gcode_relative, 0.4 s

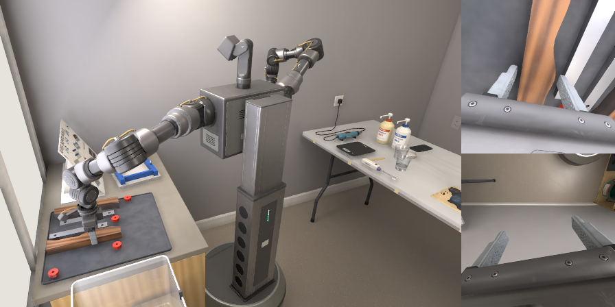R 364 -504 300, 0 0 -100, 0 100 0, 110. L 91 700 33, 9 -3 -100, 96 -25 10, 70. Base. Camera -939 873 869, 69 -57 -45, -62 -78 4

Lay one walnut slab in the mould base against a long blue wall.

T2 G91 G1 X0.2 Y0.6 Z-0.8 A-0.2 B-0.1 C0.0 S47.6
